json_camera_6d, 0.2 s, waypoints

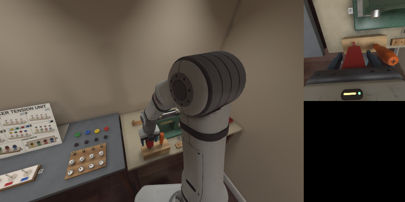R -16 254 669, 0 78 62, 95 -20 25, 74. Base. Camera 767, 0 -79 -62
{"arm": {"position": [-0.016, 0.254, 0.669], "rotation": [-0.323, -0.590, 0.740, 0.946, -0.199, 0.255], "gripper": 0.074}, "base": [0.000, 0.000, 0.000]}

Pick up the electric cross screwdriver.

{"arm": {"position": [-0.016, 0.253, 0.668], "rotation": [-0.324, -0.583, 0.745, 0.946, -0.197, 0.258], "gripper": 0.034}, "base": [0.000, 0.000, 0.000]}
